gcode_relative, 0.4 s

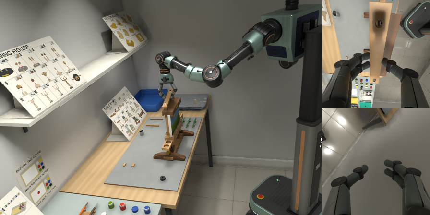R 553 -289 361, 43 -13 -89, 88 -14 45, 36, tips 0 -27 146, 12 26 146, -12 26 146. L 476 583 367, -4 7 -100, -79 -61 -1, 22, tips 0 19 144, 12 -20 146, -12 -20 145. Base. Camera -712 1453 992, 75 -51 -42, -61 -78 -15

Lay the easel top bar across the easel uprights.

T1 G91 G1 X0.0 Y0.0 Z0.0 A0.0 B0.0 C0.0 S36.6
T2 G91 G1 X-2.6 Y1.7 Z-1.0 A0.0 B0.0 C0.0 S7.3
